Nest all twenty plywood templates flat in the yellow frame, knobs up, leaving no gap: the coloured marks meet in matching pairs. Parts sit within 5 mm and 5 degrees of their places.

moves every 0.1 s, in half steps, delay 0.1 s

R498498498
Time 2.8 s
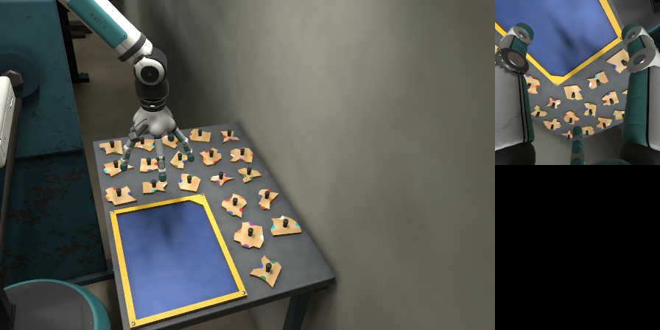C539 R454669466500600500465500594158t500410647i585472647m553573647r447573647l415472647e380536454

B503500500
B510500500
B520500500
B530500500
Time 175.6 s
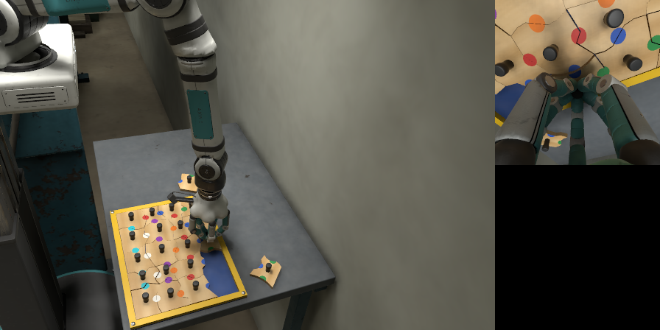C539 R491718445500600500584500554010t500487645i512496645m507510645r492510646l487496645e466556449

R498504500
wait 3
R498500500t500507496i490504494m495492495r506492494l509503495
Rt500502498i496501498m498497498r502497498l503501498
Rt500499500i501500500m500501500r500501500l499500500
hold
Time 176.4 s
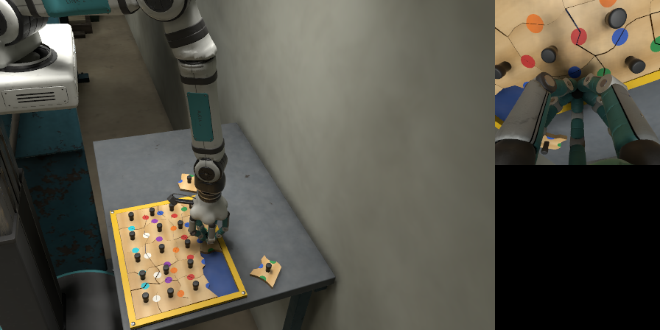C539 R491719445500600500584500554012t500485645i513495646m508511646r492511646l486495645e467558449

Rt500499500i501500500m500501500r500501500l499500500
R498498500t500499500m501501500r499501500
R498480500t500497500i503499500m502502500r498502500l497499500
R500460498500502500500t500496500i504499500m503503500r497503500l496499500
R515454491500510500500t500497500r497503500
R534464480500522500500t500498500i503499500m502503500r498503500
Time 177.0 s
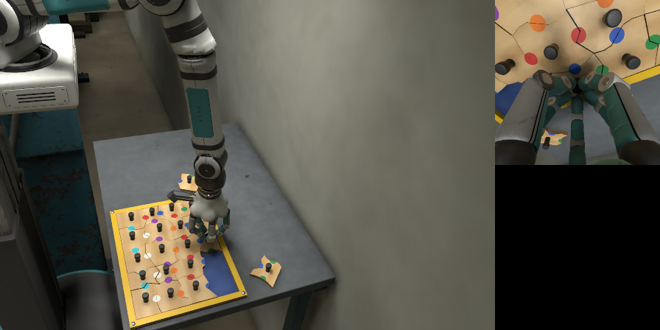C539 R491716445500600500585500553018t500482645i516495646m510514646r490513646l484495645e466554449

R565476467500538500500t500498501i503499501m502502501l498499501
R590486454500552500500m501502501r499502501l498499501
R600494447500562500500
R604498443500564500500
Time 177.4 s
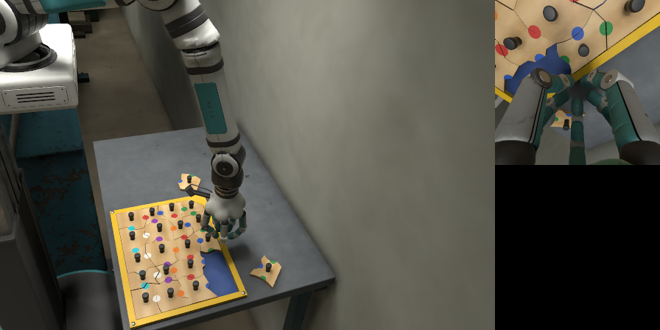C539 R504710439500600500596500529025t500480646i520493646m512516646r488516646l481494646e465554447

R602498445500562500500t500499500
R594500451500558498500
R571502463500546498500
R546504475500530498500
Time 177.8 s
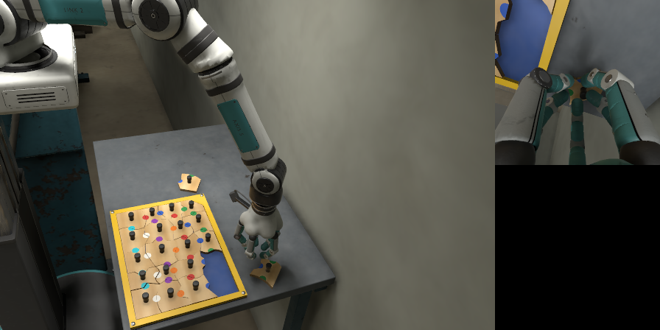C539 R527710427499600500598501482026t500479646i520493647m512517646r487517647l480493646e467566442

R521502487498514498500
R504498496
hold
R498498502500500500500
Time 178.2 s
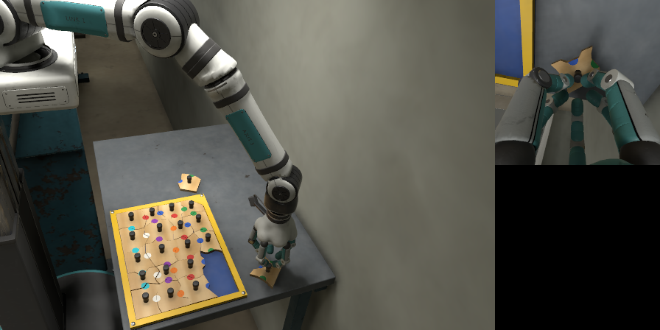C539 R533711423500600500595500469026t500478646i520493647m512517646r487517647l480493646e467572441

R498498502
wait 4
R498498502
hold
hold
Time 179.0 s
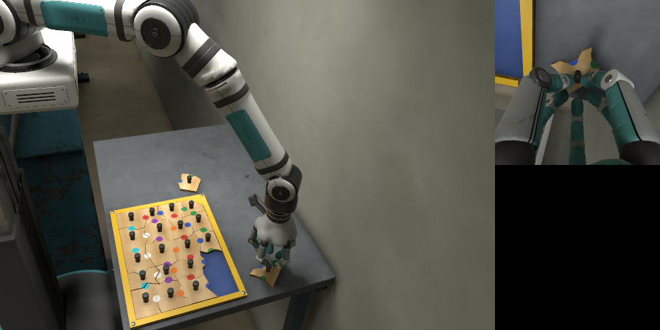C539 R533711424500600500595500469026t500478646i520493647m512517646r487517647l480493646e467572441

hold
R498512502
R498528502
R496536502
R498534500t500501500i498501500m499499500r502498500l501501500
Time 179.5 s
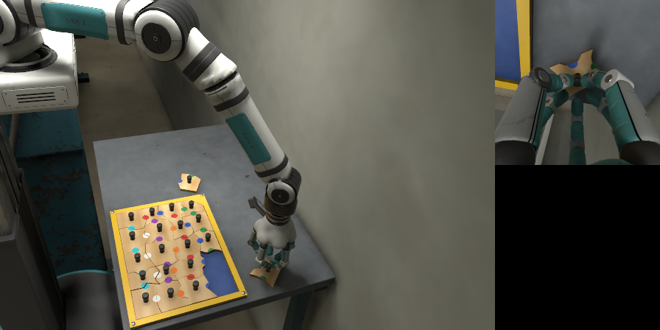C539 R533714424500600500595500469026t500478646i520493647m512517646r487517647l480493646e468575441

R498524500t500505500i495502500m497496500r504496500l504502500
R498512500t500508500r504496500
Rt500504500i495502500m497496500r504495500l505501500
Rt500504500i495502500m497496500r503496500l505501500
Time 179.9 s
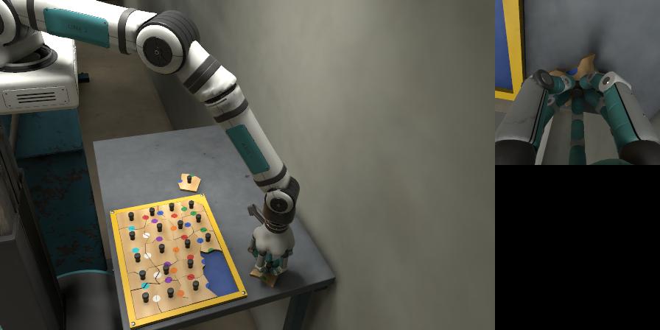C539 R533720424500600500595500469019t500483646i517495647m510514647r490514647l483495647e468581441

Rt500503500m498496500l505501500
R498494502t500505497i492502495m496493495r505493494l507502495
R498478502t500511494i484505489m491487490r510486489l514505490
R494458502500498500500t500512492i482506487m489486488r511484487l516505488
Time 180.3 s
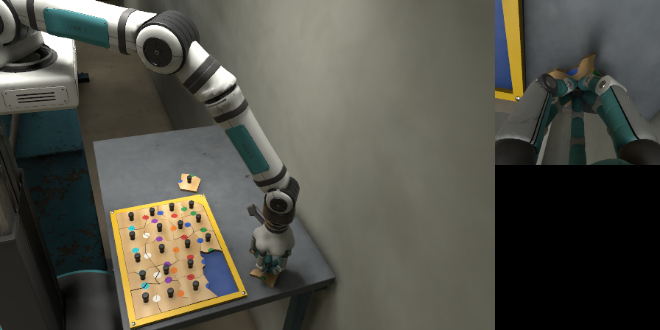C539 R533720424500600500595500469012t500486647i513496647m508511647r492511647l487495647e468580441

R478442502500488500500t500511494i485505490m491488491r510487490l514505491
R454442505500474500500t500509495i487504492m493490493r509489492l511504493
R421458508500454500500l512504493
R395478510500438500500t500510494i485505490m492488491r510487490l513505492
